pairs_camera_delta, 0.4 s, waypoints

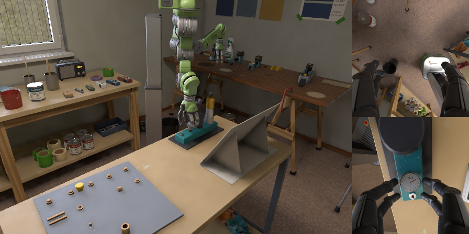R 67 44 1405, -3 90 44, 63 35 -69, 50, tips 18 -33 147, 18 33 147, -18 31 146, -18 -31 146. L 366 -496 2214, -3 90 44, 4 44 -90, 126, tips 18 74 147, 18 -74 147, -18 -74 147, -18 74 147. Base. Camera 751, 2 -90 -44

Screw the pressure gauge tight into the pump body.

R: position x=+13 y=+3 z=-7 rotation rx=+1.3 ry=-44.0 rz=-21.4 grip=+1 thumb thumb_x=+0 thumb_y=+0 thumb_z=+0 index index_x=+0 index_y=+0 index_z=+0 middle middle_x=+0 middle_y=+2 middle_z=+1 ring ring_x=+0 ring_y=-1 ring_z=+0 | L: position x=+0 y=+0 z=+0 | base forward=+0 left=+0 turn_left=+0.0
